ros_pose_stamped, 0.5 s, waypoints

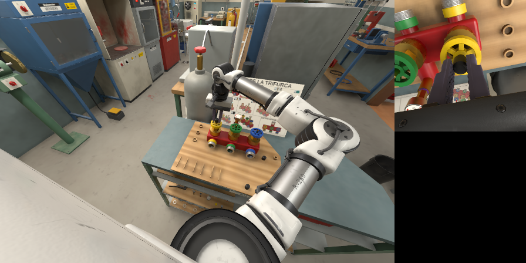R 739 142 169, 0 -1 -100, -8 100 -1, 18. Base. Camera 244 32 598, 63 28 -72, 40 -92 0
pose: {position: {x: 0.7394, y: 0.1417, z: 0.1691}, orientation: {x: -0.038, y: 0.999, z: -0.005, w: 0.002}}
gripper: {position: 0.0176}
base: {forward: 0.0000, left: 0.0000, turn_left: 0.000}

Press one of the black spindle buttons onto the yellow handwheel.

pose: {position: {x: 0.7394, y: 0.1417, z: 0.1471}, orientation: {x: -0.037, y: 0.999, z: -0.005, w: 0.002}}
gripper: {position: 0.0085}
base: {forward: 0.0001, left: 0.0002, turn_left: 0.000}
